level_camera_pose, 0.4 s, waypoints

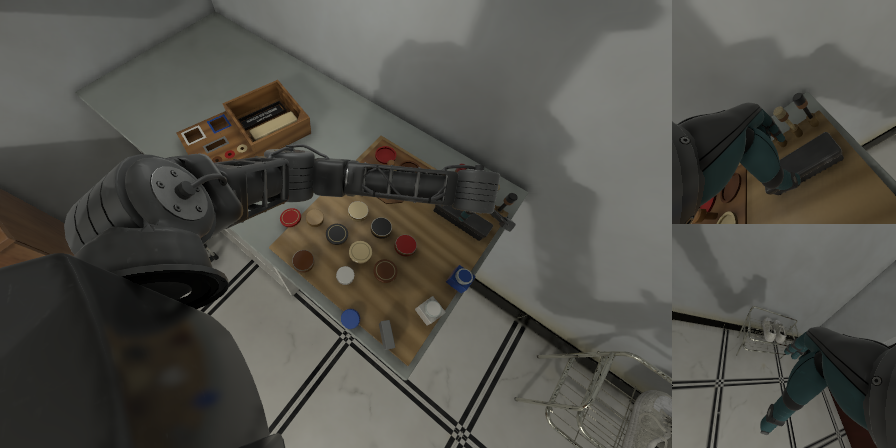R 342 570 -440, 0 100 0, 95 0 31, 96, tips 15 -12 123, 21 106 124, 4 106 125, -13 107 122. L 336 652 365, 2 100 2, -64 3 -77, 37, tips 15 -11 125, 15 -82 126, 6 -44 74, -10 -40 66. Base. Head 72 64. Camera 1499, 0 90 44, 100 0 0
R585643140500600500595500531096t500500500i500500500m500500500r500500500 L584663341502600502436503423037t500500500i500500500m500500500r500500500 B500500500 E500500

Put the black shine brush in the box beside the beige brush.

L584674342502600502436503423037t500501500i500499500m500500499r500500499 E499500
